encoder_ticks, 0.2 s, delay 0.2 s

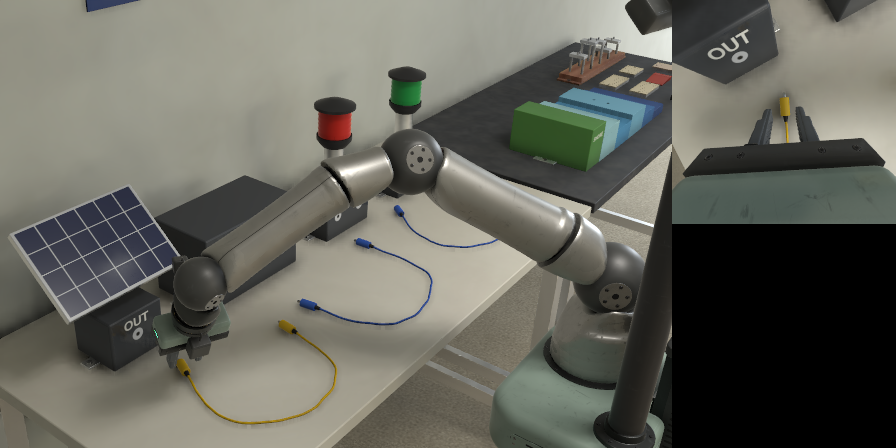R joints -29 56 35 70 -62 67 104, 566 440 43, 41 -19 -89, -42 -91 0, 33. Torso joints 457. Camera -276 1196 900, 51 -71 -48, -80 -60 3
1715,2687,2447,2841,1345,2811,3227,33,457

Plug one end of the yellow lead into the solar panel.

1718,2710,2432,2836,1337,2788,3232,28,457
